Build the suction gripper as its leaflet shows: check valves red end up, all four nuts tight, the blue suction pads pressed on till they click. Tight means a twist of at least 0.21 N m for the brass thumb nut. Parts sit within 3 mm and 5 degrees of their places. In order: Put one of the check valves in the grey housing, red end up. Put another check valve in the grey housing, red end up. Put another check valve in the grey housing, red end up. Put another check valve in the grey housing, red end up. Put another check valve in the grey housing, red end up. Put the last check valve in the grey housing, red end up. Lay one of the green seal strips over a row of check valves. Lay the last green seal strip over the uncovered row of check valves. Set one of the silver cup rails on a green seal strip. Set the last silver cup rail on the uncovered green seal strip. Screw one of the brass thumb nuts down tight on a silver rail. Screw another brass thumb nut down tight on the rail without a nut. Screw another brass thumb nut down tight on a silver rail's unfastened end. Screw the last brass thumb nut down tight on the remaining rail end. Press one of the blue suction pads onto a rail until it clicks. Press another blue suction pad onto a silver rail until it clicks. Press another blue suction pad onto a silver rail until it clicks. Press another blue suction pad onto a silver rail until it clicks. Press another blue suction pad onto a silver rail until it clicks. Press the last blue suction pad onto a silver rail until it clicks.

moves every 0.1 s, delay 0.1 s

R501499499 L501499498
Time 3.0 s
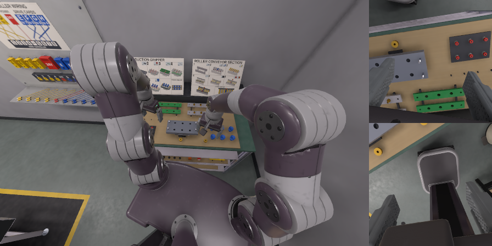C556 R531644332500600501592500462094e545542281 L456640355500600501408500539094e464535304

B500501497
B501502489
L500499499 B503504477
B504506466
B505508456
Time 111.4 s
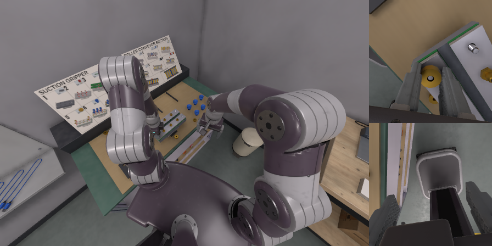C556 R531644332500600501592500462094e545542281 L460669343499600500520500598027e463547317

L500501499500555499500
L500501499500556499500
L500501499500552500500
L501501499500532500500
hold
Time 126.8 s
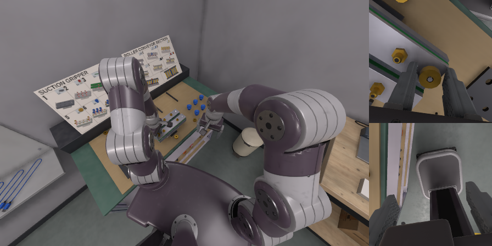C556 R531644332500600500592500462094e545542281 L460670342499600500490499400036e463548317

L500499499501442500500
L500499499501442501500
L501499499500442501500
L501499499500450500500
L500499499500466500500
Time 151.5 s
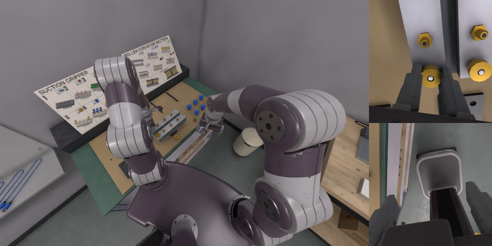C556 R531644332500600500592500462094e545542281 L448670353500600500546500411025e456551322

L501499499500513500500
L501499499500536500500
L501499499500551499500
L501499499500555499500
L501499499500556499500
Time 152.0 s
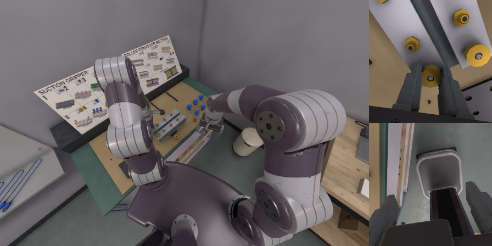C556 R531644332500600500592500462094e545542281 L448670353500600500491500400025e457551322

L501499499500556499500
L501499499500556499500
L501499499500556499500
L501499499500556499500
L501499499500556499500
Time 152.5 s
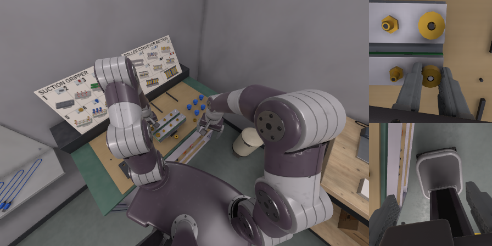C556 R531644332500600500592500462094e545542281 L448670353500600500408500460025e456551322

L501499499500556499500
L501499498500556499500
L500499498500556499500
L500499498500556499500
L500499499500556499500
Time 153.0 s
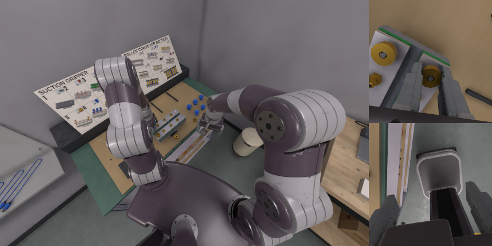C556 R531644332500600500592500462094e544542281 L448670353500600500421500561025e456551322

L500499499499556499500
L500499499500556500500
L500499499500556500500
L500499499500556500500
L500499499500556500500
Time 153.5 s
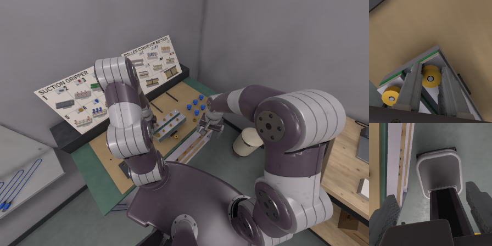C556 R531644332500600500592500462094e545542281 L449670353500600500516500599025e456551322

L500499499500556499500
L500499499500556499500
L500499499500543500500
L500499500500521500500
hold
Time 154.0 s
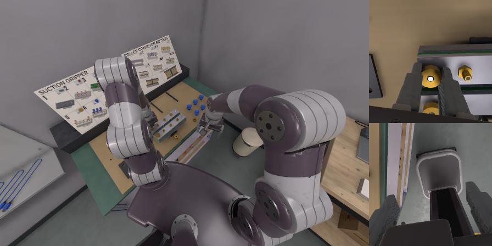C556 R531644332500600500592500462094e545542281 L449670353500600500588500547025e456551322

hold
L500499500500499500511
hold
hold
L501499498
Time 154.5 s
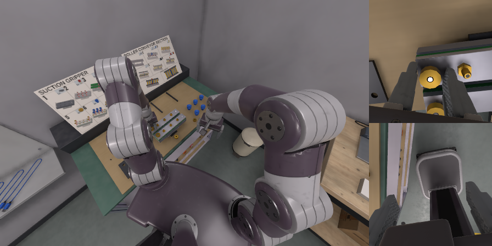C556 R531644332500600500592500462094e545542281 L448670354500600500589500546036e456551322

L501499498500496500500
L501499498500476500500
L501499498500453500500
L500499499500443501500
L500499499500442501500
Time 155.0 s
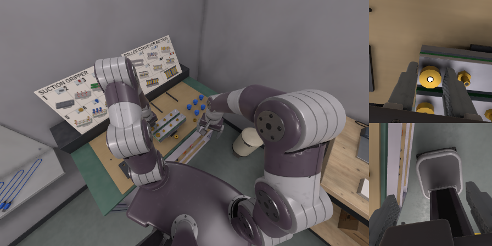C556 R531644332500600500592500462094e545542281 L448670353500600500558500582036e456551322

L501499499500442501500
L501499498500442501500
L501499498500442500500
L501499499500442500500
L500498499500442501500
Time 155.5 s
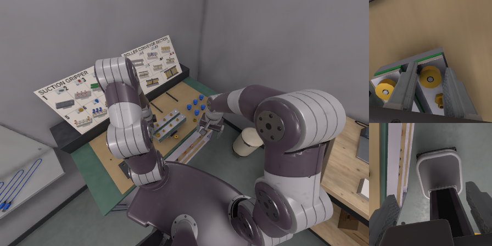C556 R531644332500600500592500462094e545542281 L448670353500600500452500588036e456551322

L501498499500442501500
L501499499500442500500
L501499498500442500500
L500499498500442501500
L501499499500442501500
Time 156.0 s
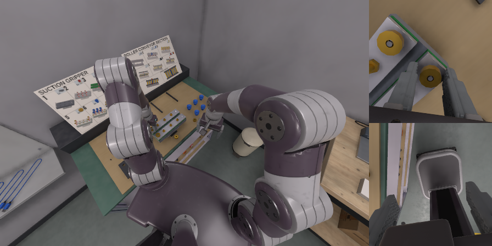C556 R531644332500600500592500462094e545542281 L448670353500600500400500496036e456551322

L501499499500442500500
L501499499500442500500
L500499499500441501500
L500499498500441501500
L501499498501442501500
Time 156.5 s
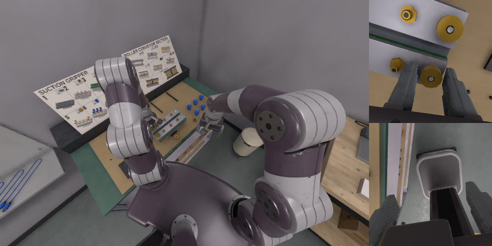C556 R531644332500600500592500462094e545542281 L448670353500600499460499408036e456551322

L501499499501442501500
L501499499500442500500
L501499499500442500500
L500498499500442501500
L501498498500445501500
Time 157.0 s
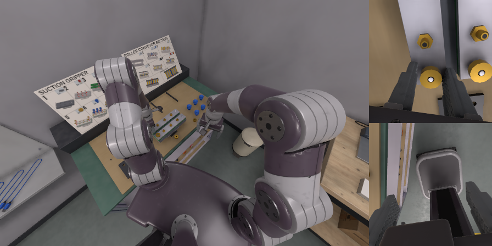C556 R531644332500600500592500462094e545542281 L448670353500600499564500423036e456551322

L501499498501458500500
L501499499501473500464
L500499499500487500500
hold
hold
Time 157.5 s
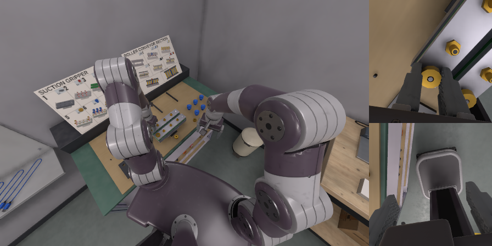C556 R531644332500600500592500462094e545542281 L448670353500600500595500470025e456551322

L500499499500504500500
L500499499500523500500
L500499499500542500500
L500499499500551500500
L500499499500553500500
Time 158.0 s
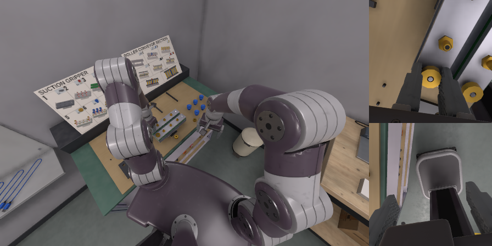C556 R531644332500600500592500462094e545542281 L448670353500600500574500433025e456551322

L500499499500553500500
L500499499500552499500
L500499499500552499500
L500499499500552500500
L500499499500552500500
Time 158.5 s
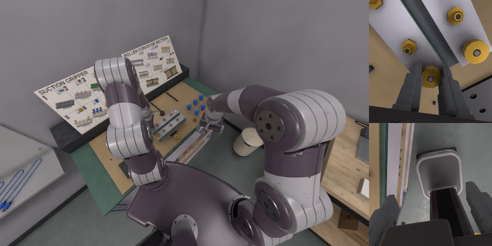C556 R531644332500600500592500462094e545542281 L448670353500600500483500401025e456551322

L500499499500552500500
L500499499500553499500
L500499499500553499500
L500499499500552500500
L500499499500552500500
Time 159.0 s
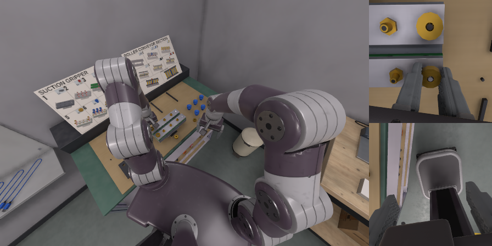C556 R531644332500600500592500462094e545542281 L448670353500600500408500461025e456551322

L500499499500552499500
L501499499500552499500
L501499499500553499500
L501499499500549499500
L500499499500530499500
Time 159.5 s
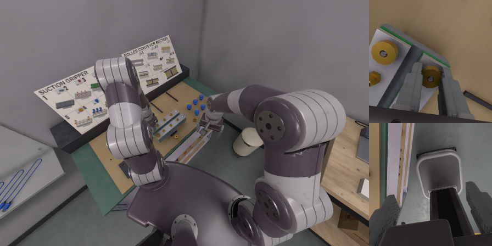C556 R531644332500600500592500462094e545542281 L449670353499600500417500556025e457551322

hold
L500499499500502500500
hold
hold
L501499499500514500500
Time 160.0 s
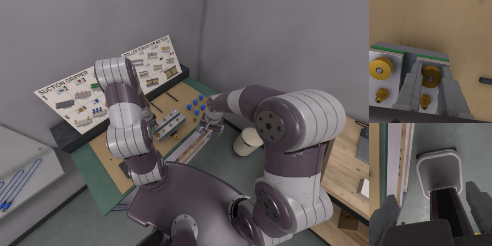C556 R531644332500600500592500462094e545542281 L448670353500600500428500570025e456551322

L501499499500527500500
L501499499500532499500
L501499499500531499500
L500499499500520500500
hold
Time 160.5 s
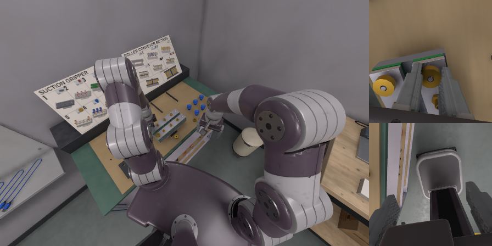C556 R531644332500600500592500462094e545542281 L448670353500600500467500594025e456551322

hold
hold
L501499499500516500500
L501499499500529500500
L500499499500534500500
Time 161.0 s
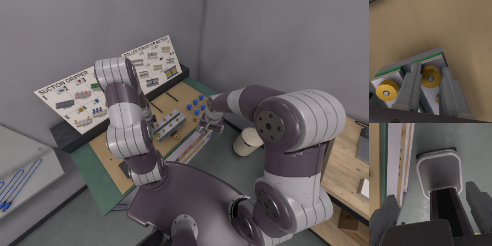C556 R531644332500600500592500462094e545542281 L449670353500600500488500599027e456551322

L500499499500532500500
L501499499500520500500
hold
hold
L501499499500500500510
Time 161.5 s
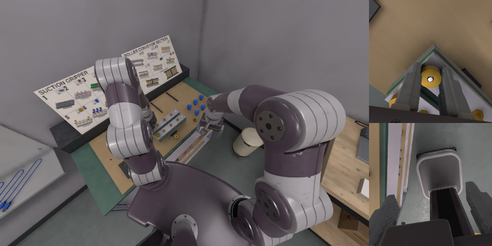C556 R531644332500600500592500462094e545542281 L449670353500600500518500598026e456551322

hold
hold
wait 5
L500499498
hold
hold
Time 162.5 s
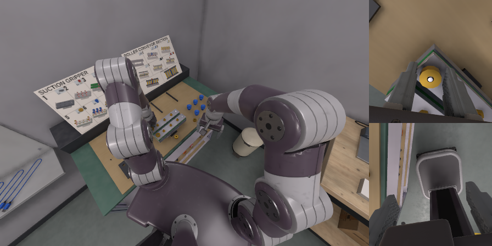C556 R531644332500600500592500462094e545542281 L448670353500600500518500598037e456551322

hold
L501487499
L503477499500501500500
L515474497500507500500
L528477496500513500508
L536483496500516500500
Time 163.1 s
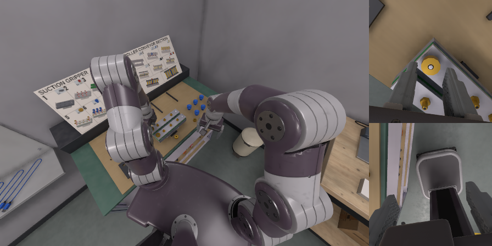C556 R531644332500600500592500462094e545542281 L453661353499600500525500597037e462545314

L539489496500518499500
L540494496499518499500
L540497496499518499500
L540499496500518499500
L539502496500518499500
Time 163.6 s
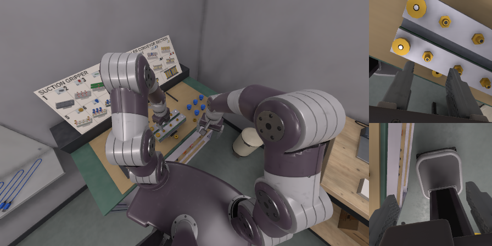C556 R531644332500600500592500462094e545542281 L474657351499600500555501584045e471543311

L532507496500515499500
L524511497500510499500
L513508498500505498500
hold
hold
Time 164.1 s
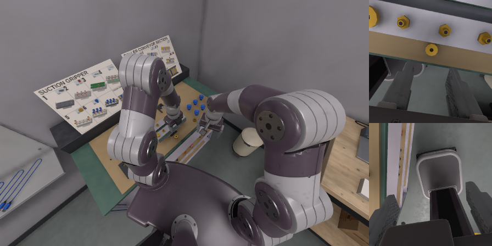C556 R531644332500600500592500462094e544542281 L486661350499600500570501571045e476545314

L500499498500500500500
hold
hold
L502512499
L503525498
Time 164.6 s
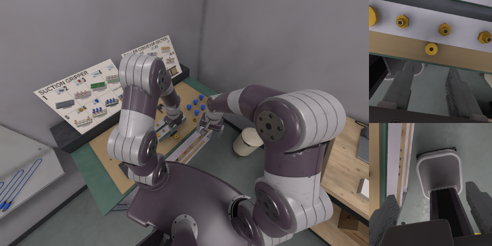C556 R531644332500600500592500462094e544542281 L486662350500600500570500571045e477546316

L502535498
L501541499
L501542499
L500539498
L500531498e505525522
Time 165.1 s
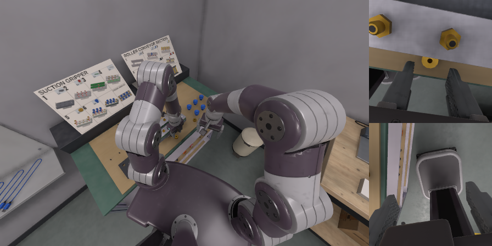C556 R531644332500600501592500462094e544542281 L487683350500600499570501571045e481561330

L500523498e504519516
L500513498e502512508
Le501504502
hold
L501498499501500500460
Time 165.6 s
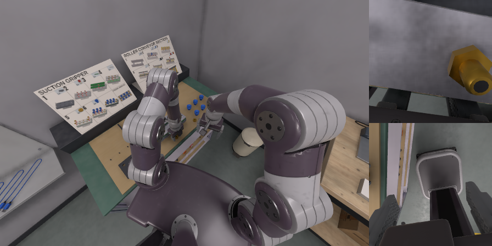C556 R531645332500600501592500462094e544542281 L487692350500600499570501571045e482566334

L501499499501500500460
L500499499500500500461
hold
hold
hold
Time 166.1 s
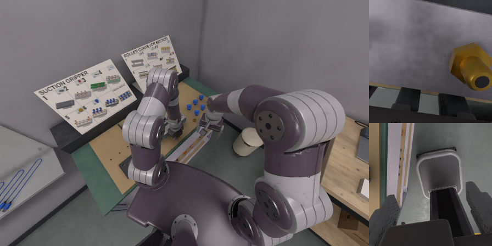C556 R531645332500600500592500462094e544542281 L487691350500600500570500571026e482566334

hold
L500489499
L500476499
L501464499500498500500
L501456500500492500500
L502457503499478500500
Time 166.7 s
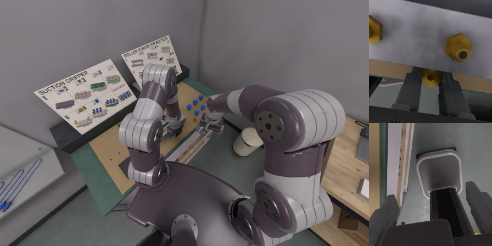C556 R531645332500600500592500462094e544542281 L487680350500600501568499573026e480554325

L503463507499463500500
L503472509499454500500
L504479510500451501500
L504484511500449501500
L504488510500449500500
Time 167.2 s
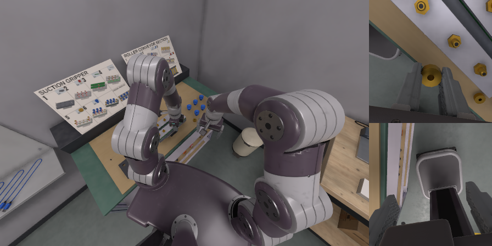C556 R531645332500600500592500462094e544542281 L489663354500600500498500600026e478547318

L503490509500450500500
L503492509500450500500
L504493510500449500500
L504495509500449500500
L504496509500450500500
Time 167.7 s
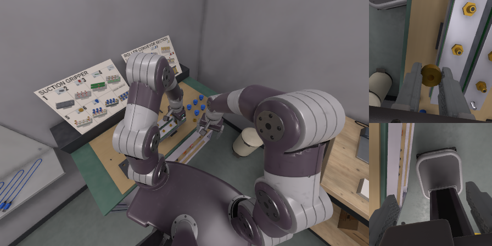C556 R531645332500600500592500462094e544542281 L490659360500600500416500555026e478547319

L503496509500450500500
L503497509501450501500
L503498509501450501500
L504498509500449500500
L504499510500449500500
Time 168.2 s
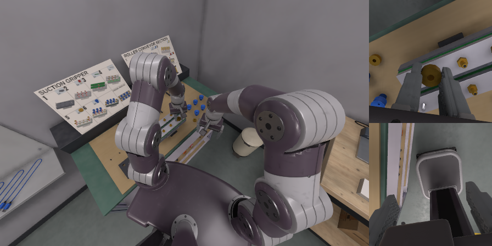C556 R531645332500600501592500462094e544542281 L492658366500600500407500463026e479548322

L503499510501450500500
L503500509501450500500
L504501509501449500500
L504501509500449500500
L504502509500449500500
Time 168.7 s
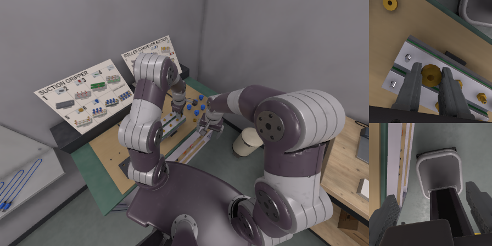C556 R531645332500600501592500462094e544542281 L494659372500600500478500402026e480551326

L503503509500450501500
L503504510501450501500
L503505509501450500500
L504507509501453500500
L503509507500460501500
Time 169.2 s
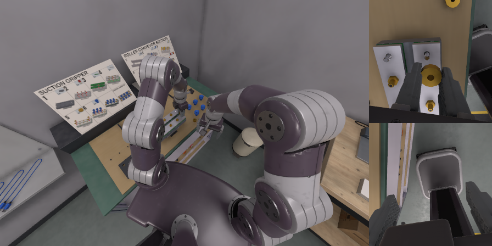C556 R531645332500600501592500462094e544542281 L496662377500600500567500426026e482555331

L502506504500476500500
L501501501501492500500
hold
hold
L500499498500500500500
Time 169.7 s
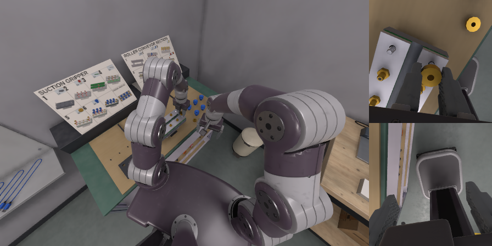C556 R531645332500600500592500462094e544542281 L496664379500600500586500449026e482557332

hold
hold
hold
L501502499
L502505499
L502506499
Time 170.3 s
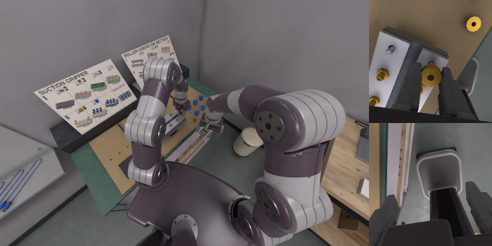C556 R531645332500600500592500462094e544542281 L497665379500600500586500449026e482558333

L501506499
L500507499
L500509498
L500506498
hold
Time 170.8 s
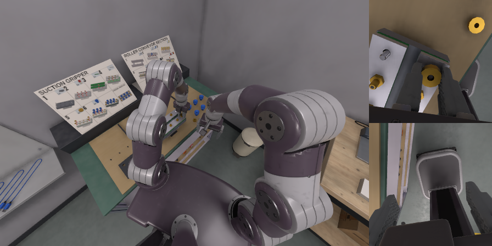C556 R531645332500600501592500462094e544542281 L497669379500600500586500449025e483560335

hold
L500501499500522500500
L500501500500546500500
L500501500500554500500
L500501500500555500500
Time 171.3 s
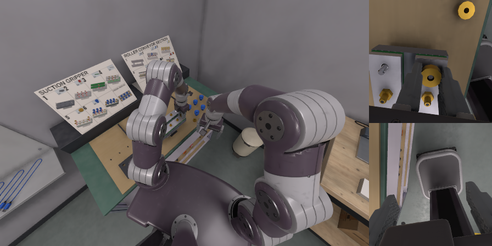C556 R531645332500600501592500462094e544542281 L496669380500600500548500412025e483560335

L500501500500555499500
L501501500500555499500
L501500500500555500500
L501500500500555500500
L501500500500555499500
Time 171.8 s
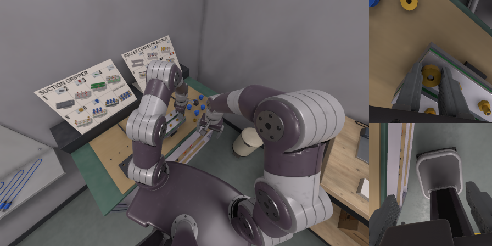C556 R531645332500600500592500462094e545542281 L497669380500600500448500414025e483560335

L501500500500555500500
L501500500500555500500
L501500500500555499500
L501500499500555500500
L501500499500555500500
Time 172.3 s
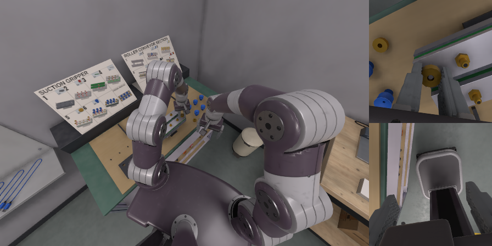C556 R531645332500600500592500462094e544542281 L497670380500600501400500501025e483560335

L501500499499555500500
L501500499499555500500
L501500499500555499500
L501500499500555499500
L501500499500555500500
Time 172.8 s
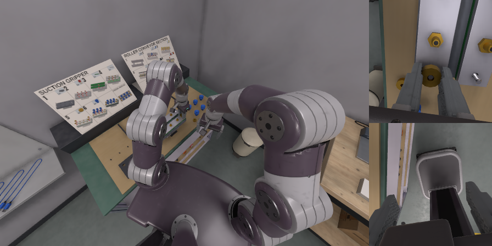C556 R531645332500600501592500462094e544542281 L497670380500600500450500587025e483561335

L501500499500555500500
L501500499499555499500
L501500499499555499500
L500500499500555500500
L500500499500555500500
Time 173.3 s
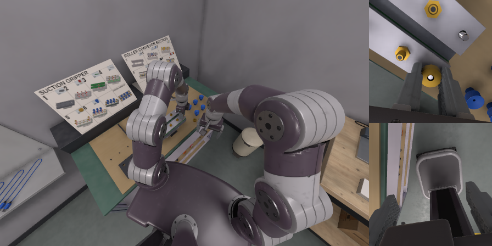C556 R531645332500600500592500462094e545542281 L497670380500600500550500587025e483561335

L500500499500554500500
L500500499500554499500
L500500499500555499500
L500500499500551500500
L500500499500532500500
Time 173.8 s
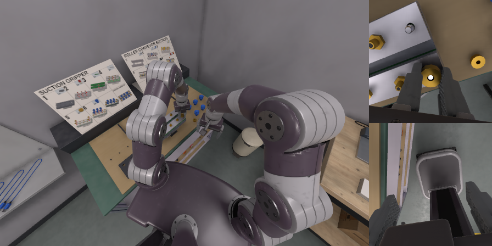C556 R531645332500600500592500462094e544542281 L497670379500600500600500504025e483560335

hold
L501499499500502500500
hold
L501500499500500500511
hold
hold
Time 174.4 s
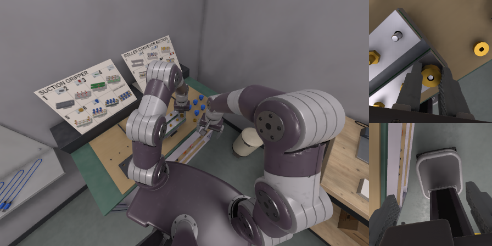C556 R531645332500600500592500462094e545542281 L497670379500600500600500494036e483561335

L500499499
L500498499500496500500
L500498499500476500500
L500499499500454500500
L501500499500444500500
